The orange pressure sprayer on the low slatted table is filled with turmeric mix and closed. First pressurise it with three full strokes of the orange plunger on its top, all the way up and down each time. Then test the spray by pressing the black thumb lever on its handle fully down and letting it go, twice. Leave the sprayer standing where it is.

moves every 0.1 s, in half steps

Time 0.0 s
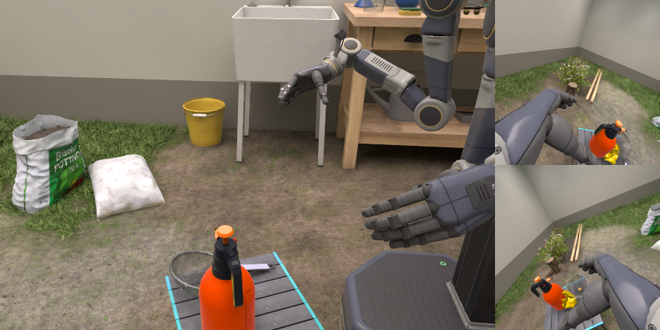C527 R541588527482550416403502522096t515488623i521606624m504606625r487607622l472604602e633596524 L555580380449559562579502562096t515512623i521394624m504394625r487393622l472396602e613597424

R502500501t504498500i500499500m500499500r500499500l500499500 L502498501
Rt516487494m500485501r500491501l500490505
Rt516482491i501486504m500484501r499484503l497486506
R503498500t514484490i502484503m500484500r497484502l496486506 L503500500
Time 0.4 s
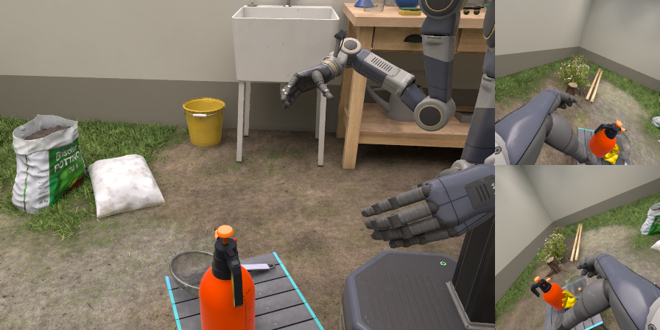C527 R541588527482550416403502522096t530473616i522597627m504592626r487594624l470592608e633597524 L555580380449560562579502562096t515512623i521394624m504394625r487393622l472396602e613597424

Rt508491494i503484503m500489499r497484501l497485504
Ri502483501r499484500l498485503
Ri500484500r501484499l499485502
Ri499484499r501485498l502486501
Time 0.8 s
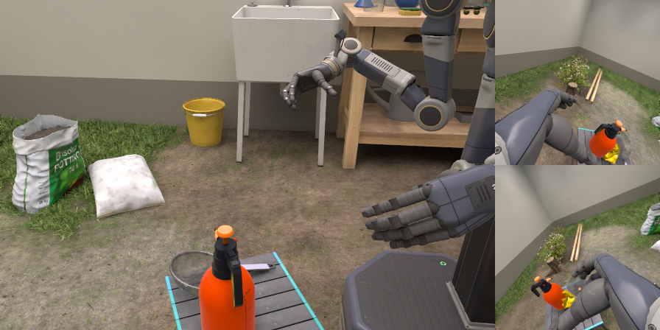C527 R541588526482550416403502522096t536468612i524575628m504583625r485573624l467573612e633596524 L556580380449559562579502562096t515512623i521394624m504394625r487393622l472396602e613597424

Ri498484498r502485497l504487500
Ri498484497r502485496l505487499
Ri498485496r502486495l505488498
Ri499485495r502486494l505488497
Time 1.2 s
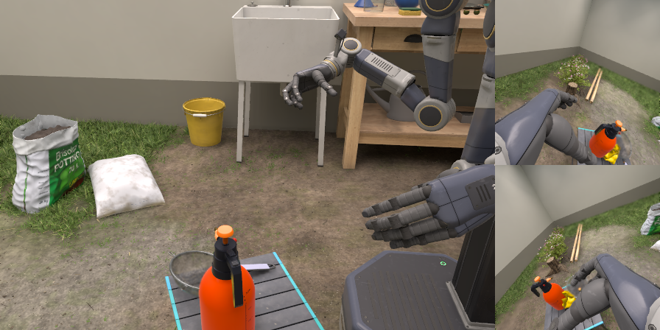C527 R541588526482550416403502522086t537468612i521554624m504583625r488554618l473557610e633596524 L556580380449559562579502562096t515512623i521394624m504394625r487393622l472396602e613597424

Ri499487495r502487493l505488496
Ri499491495r502488492l505488495
Rr501488491l505489494
Ri500497497r500489491l504491494
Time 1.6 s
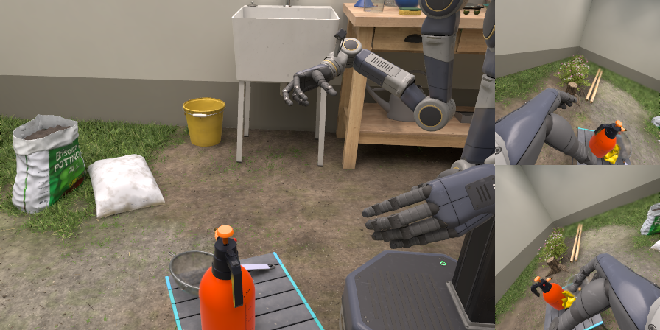C527 R541588526482550416403502522080t537468612i520543618m504583625r490538608l480541604e633596524 L556580380449559562579502562096t515512623i521394624m504394625r487393622l472396602e613597424

Ri500497497r500490490l503493495
Ri500497497r502491489l503495496
Ri500497497r502492490l503497496
Ri499497497r501495491
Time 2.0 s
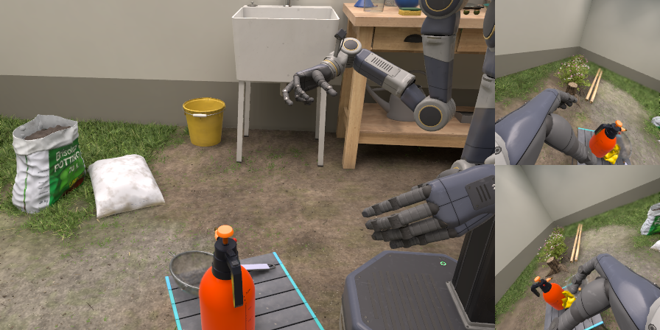C527 R541588526482550416403502522078t536468612i520539614m504583625r491527595l481534598e633596524 L556580380449559562579502562096t515512623i521394624m504394625r487393622l472396602e613597424

Ri499498497r501498493l502499497
R501498498i499498497r500499495l502499497
R495502486502500501500i500498497r500499495l502499497
R486510469506498502500i500498496r500500495l503499497
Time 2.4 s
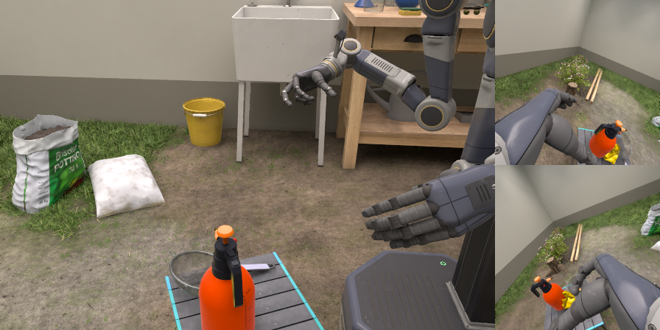C527 R540589524482551416402502522077t536468612i519536610m504583625r492526588l481532594e633596523 L556580380449560562579502562096t515512623i521394624m504394625r487393622l472396602e613597424

R470520444513496502500i500498496r500500495l503499496
R457528424516498502500i500498496r500500495
R453530416518498503500i500498496r500501495l502500496
R454530415518496503500i500499496r500501496l502500496
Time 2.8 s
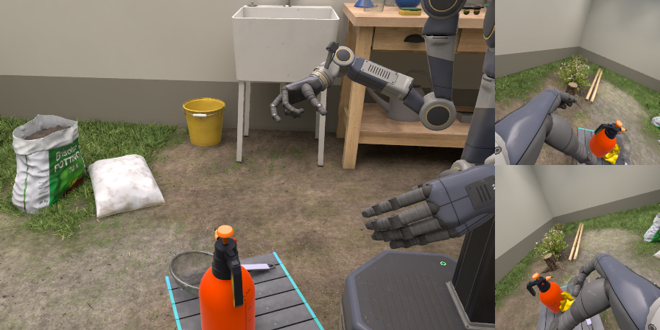C527 R532595510483560422402498519075t536468612i519534605m504583625r492526582l481530590e635596525 L556580380449560562579502562096t515512623i521394624m504394625r487393622l472396602e613597424

R454528415516496505500i500499496r500501496l502499496
R453528416516498505500i500499496r499501496l503499495
R453530416518498503500i500499496r499501496l503499495
R453530416519498505500i500499496r500502496l503500496
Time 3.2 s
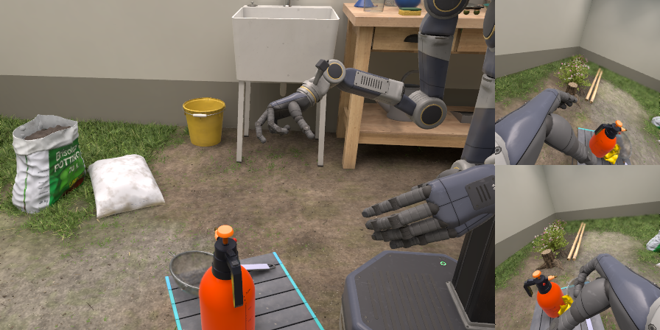C527 R521602491484569430401493515075t536468612i519532600m504583625r491528576l482529584e628597530 L555580380449560562579502562096t515512623i521394624m504394625r487393622l472396602e613597424

R453528416519498505500i500499496r500502496l502500496
R453528416518498503500r500502496l502500496
R453528416516496505500r499502496l502500496
R453530416516496505500r499502497l502500496
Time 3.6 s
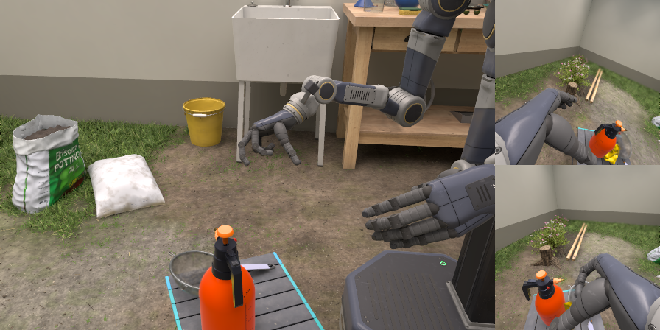C527 R509610470484579441401488510074t536468612i519531596m504583625r491531570l482529579e614596532 L555580380449560562579502562096t515512623i521394624m504394625r487393622l472396602e613597424

R451530415518498503500r499503497l502500496
R451528415518498503500l502501496
R453528416516498505500r500501499l501501496
R453528416516498505500l501501496 L502498501
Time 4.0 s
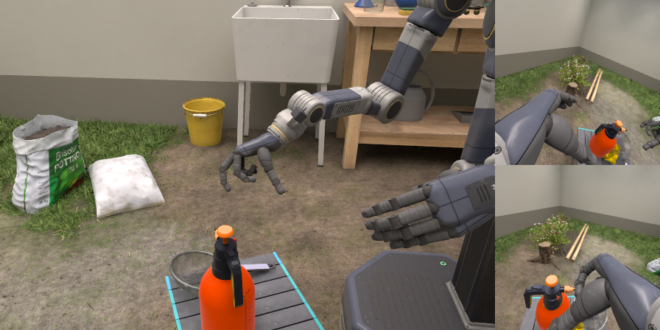C527 R500616454483585450401484506074t536468612i519531596m504583625r491533567l482530575e596591526 L555580380449560562579502562096t515512623i521394624m504394625r487393622l472396602e613597424

R453526419513498502500l501501496
R457522427509500502500l501501496
R469516449l501501496
R482508471l501501496
